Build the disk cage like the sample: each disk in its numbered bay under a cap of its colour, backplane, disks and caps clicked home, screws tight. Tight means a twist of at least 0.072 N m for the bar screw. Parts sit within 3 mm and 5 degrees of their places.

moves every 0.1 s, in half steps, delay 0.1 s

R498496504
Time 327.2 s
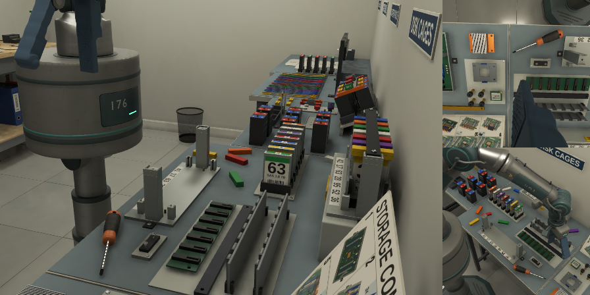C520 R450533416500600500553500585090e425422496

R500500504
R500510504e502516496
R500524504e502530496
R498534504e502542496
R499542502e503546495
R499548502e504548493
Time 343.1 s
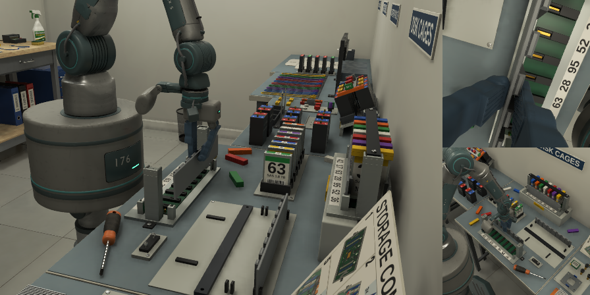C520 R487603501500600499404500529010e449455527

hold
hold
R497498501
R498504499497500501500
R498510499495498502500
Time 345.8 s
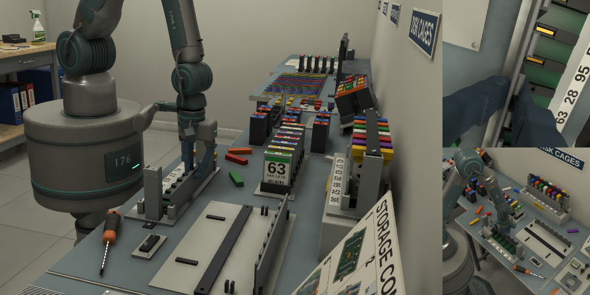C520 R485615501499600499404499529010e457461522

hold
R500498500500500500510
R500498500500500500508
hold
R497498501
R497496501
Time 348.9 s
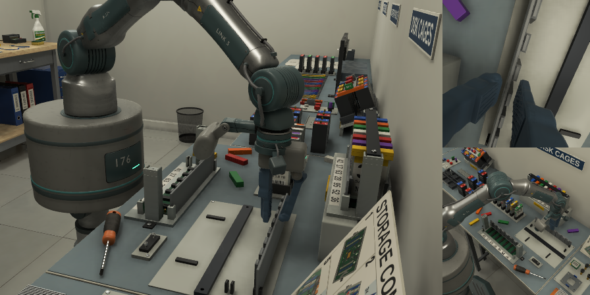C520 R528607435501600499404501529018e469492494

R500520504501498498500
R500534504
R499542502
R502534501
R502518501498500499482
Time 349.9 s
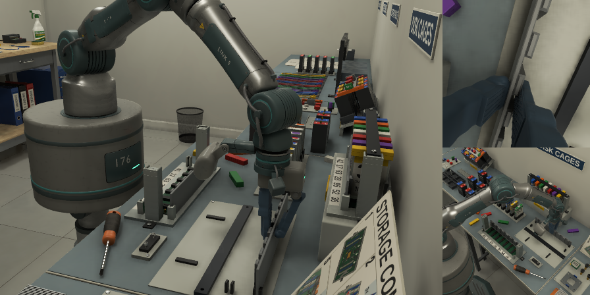C520 R528617435502600499404502529010e471498492

R499466502
R498438504
R496418507500504500500
R483414520500520500500
R466422539502540501500
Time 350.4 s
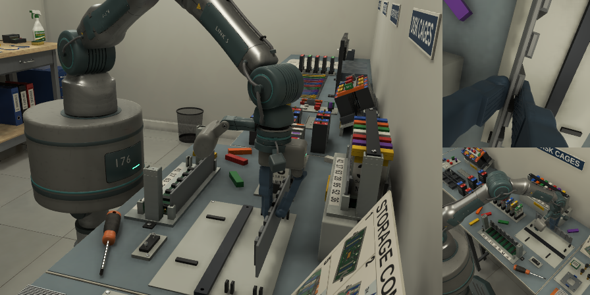C520 R528603436502600499405502532010e468491495

R446434560503562499500
R432444575503582499500
R424450584504590502500
R423452586504592502500
R421456585504594500500
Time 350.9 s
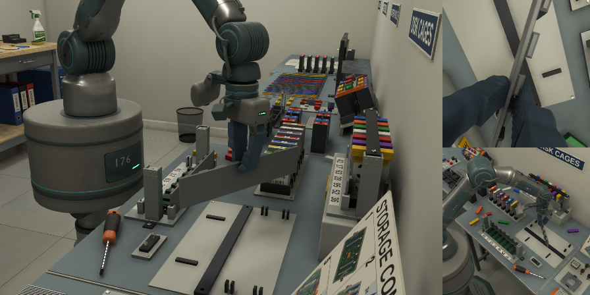C520 R512588453502600498447502585010e456469508

R421460587504594500500
R421466587504594502500
R421474585504594502500
R421480585504594500500
R421482585503594499500
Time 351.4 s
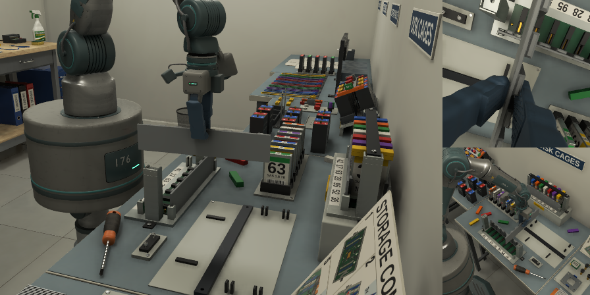C520 R491579476501600499533501594010e440452525

R421482585502592501500
R423482586502592501500
R424486584502592501500
R430496578502590501500
R451522563502584501500
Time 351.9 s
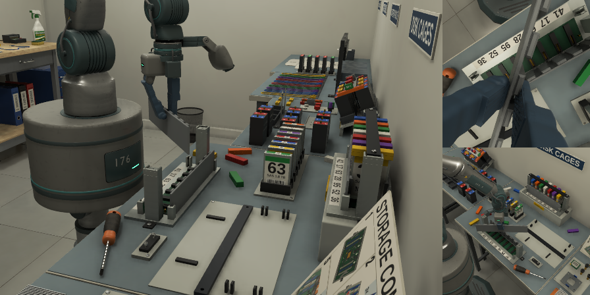C520 R470575499501600499594500535010e422443543

R478550543502576501500
R511574517502562501500
R530586498502548501500
R529586492500530500500
R516576495499516497500
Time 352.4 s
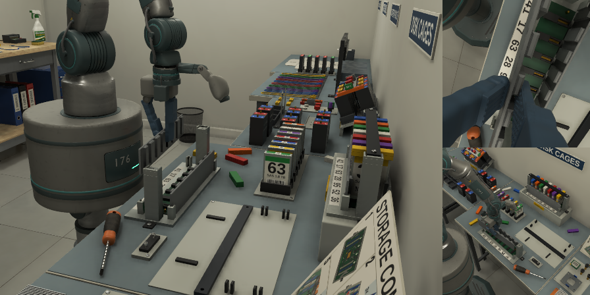C520 R470593506499600500597501476010e430445538

R504554500499506497500
R499532502
R499512502
hold
hold
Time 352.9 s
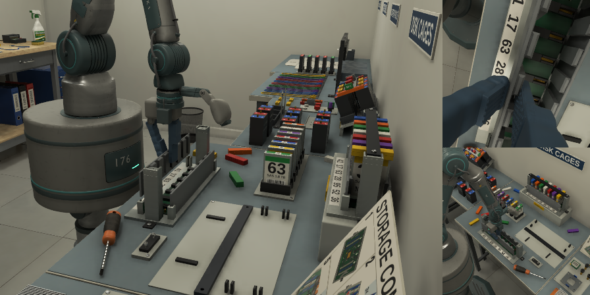C520 R471604505500600500596500471010e442452529

R499502502503500499500
R499508502505500498500
R498512499
R497510501
R497506501
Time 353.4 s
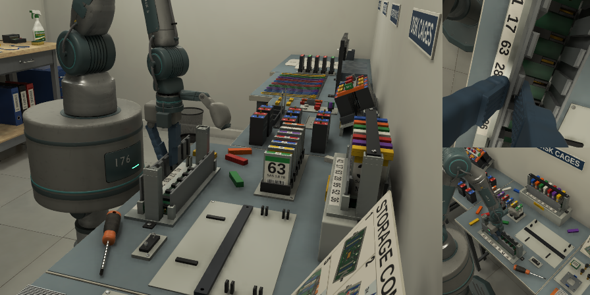C520 R471607505500600502596500471010e444453526

R498502499
R498500499498500499500
R498500499497500501500
R498502499497500501500
R498500499497500501500
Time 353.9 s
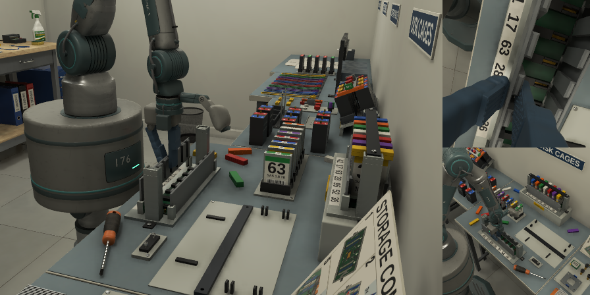C520 R471608505500600502596500471010e445454525

R498502499
R498504499
R498508499
R497514501
R499520502
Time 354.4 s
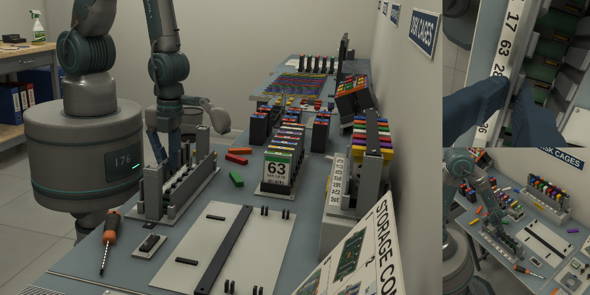C520 R471610505500600501596500471010e447455525

R499522502
R499516502
R497508501
hold
hold
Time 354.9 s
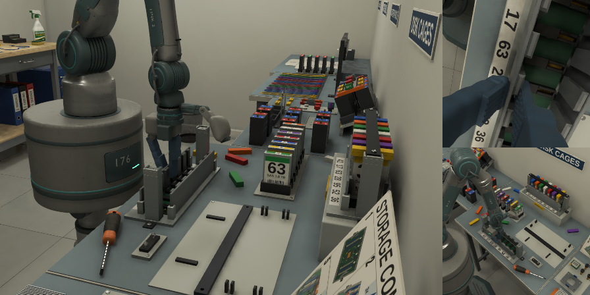C520 R471615505500600501596500471010e451458522

R499496502
hold
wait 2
R497498501500500500510
R497498501500500500508
R499498502
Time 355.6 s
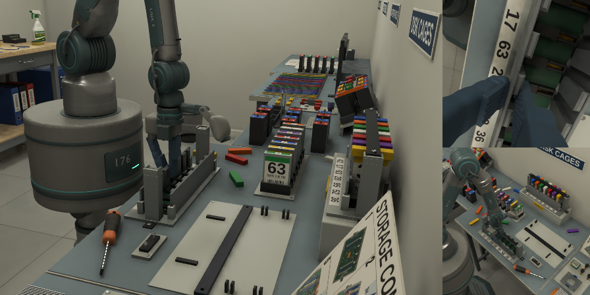C520 R471615505500600501596500471010e451458522

hold
R500496500
R500490500
R502478501
R504454502
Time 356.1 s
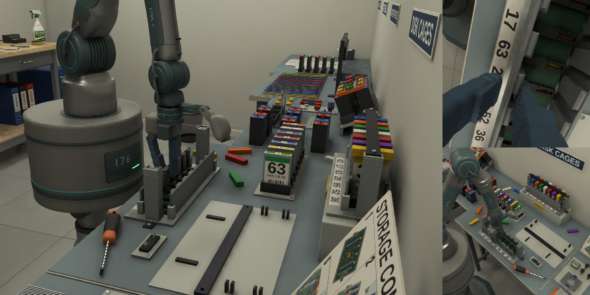C520 R472614505500600501596500471018e450457522

R515436506498500499503
R538436513
R565450523500492500500
R589470528502474501500
R600482532502454501500
